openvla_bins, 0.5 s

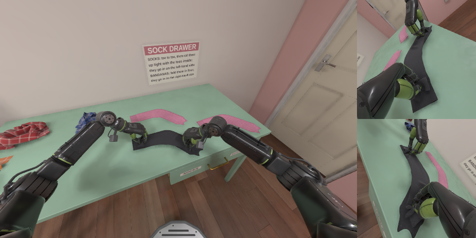R 60 144 640, 1 75 66, -82 -38 44, 0, tips 16 48 120, 20 57 126, 4 54 124, -12 54 122, -28 56 109. L -208 124 661, 0 73 68, -92 27 -29, 0, tips 18 -45 122, 20 -60 126, 4 -55 124, -12 -54 122, -27 -56 109. Base. Head 0 42. Camera 737, 0 -74 -67

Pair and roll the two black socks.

131 129 126 128 128 128 80 128 114 129 130 137 128 128 134 128 128 135 128 128 134 128 124 129 127 128 128 128 74 127 141 128 128 120 127 128 123 128 128 122 128 128 121 128 128 128 128 128 128
